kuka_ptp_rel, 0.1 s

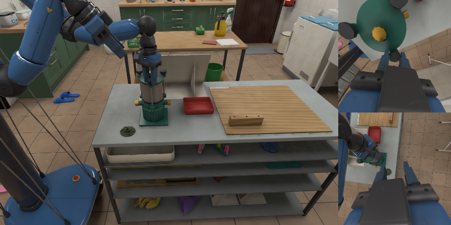R joints -18 23 123 0 -110 0, 568 -62 450, 54 17 -82, 30 -95 0, 49. L joints -12 39 62 0 -101 67, 644 93 261, 0 0 -100, 82 -58 0, 30. Torso joints 831. Base. Camera 729 -718 682, -1 80 -59, 100 0 -1

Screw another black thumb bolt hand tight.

L: PTP_REL {A1 -0.05, A2 0.11, A3 -0.20, A4 -0.14, A5 -0.04, A6 -12.15}
L: GRIP(0.8)
